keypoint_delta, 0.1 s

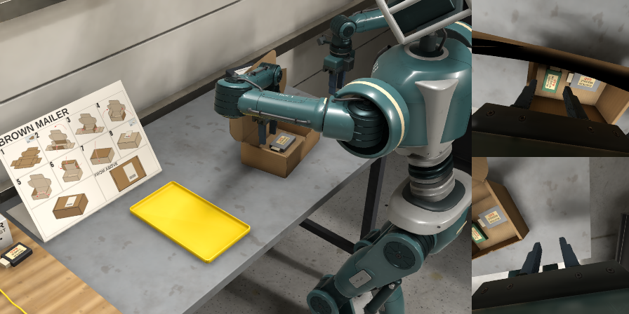R 311 959 1703, -1 100 0, 66 0 76, 36. L 84 1018 1522, 0 100 1, 52 -1 85, 52. Base. Camera 1120, -1 59 81, 100 1 0

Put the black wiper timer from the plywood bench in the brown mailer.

R500500500 L486480466495500502495500502 B500500500
